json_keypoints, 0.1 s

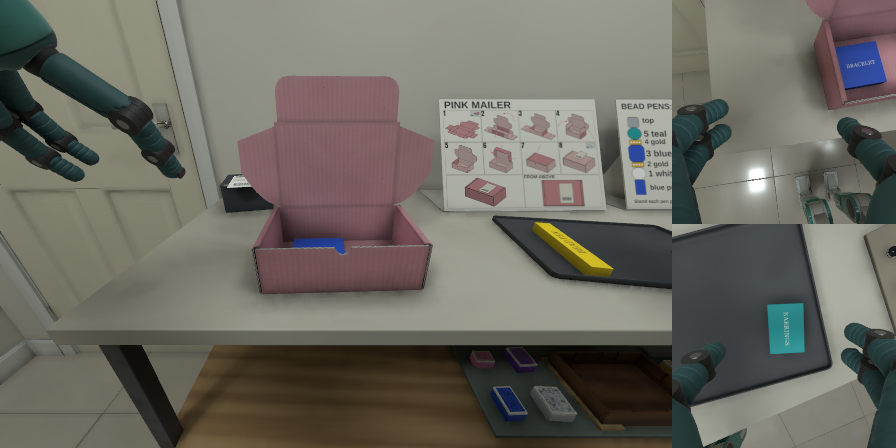R 524 -607 931, 22 -15 -96, -37 -93 6, 98, tips 0 -58 146, 12 57 147, -12 57 147. L 434 209 1010, 53 -10 -84, -18 -98 0, 90, tips 0 54 146, 12 -53 146, -12 -53 147. Base. Head 0 25. Camera 200 0 1052, 91 0 -42, 0 -100 0
{"right": {"points": [497.3, -588.4, 1046.5, 545.9, -551.7, 927.4, 502.5, -661.6, 934.6], "thumb": [0.0, -58.5, 145.5], "index": [11.5, 57.1, 146.7], "middle": [-11.5, 57.0, 146.8]}, "left": {"points": [370.5, 220.6, 1111.1, 423.8, 155.0, 1009.6, 443.8, 263.1, 1009.9], "thumb": [0.0, 53.9, 145.6], "index": [11.5, -53.2, 146.4], "middle": [-11.5, -53.0, 146.8]}, "base": [0.0, 0.0, 0.000], "head": [-0.001, 0.435]}

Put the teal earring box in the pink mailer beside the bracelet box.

{"right": {"points": [497.6, -593.8, 1045.8, 546.3, -558.2, 926.3, 502.5, -668.2, 934.6], "thumb": [0.0, -59.1, 145.6], "index": [11.5, 57.5, 146.7], "middle": [-11.5, 57.3, 146.7]}, "left": {"points": [370.6, 220.6, 1110.7, 423.9, 154.8, 1009.3, 443.9, 263.6, 1009.5], "thumb": [0.0, 54.1, 145.6], "index": [11.5, -53.6, 146.5], "middle": [-11.5, -53.3, 146.8]}}
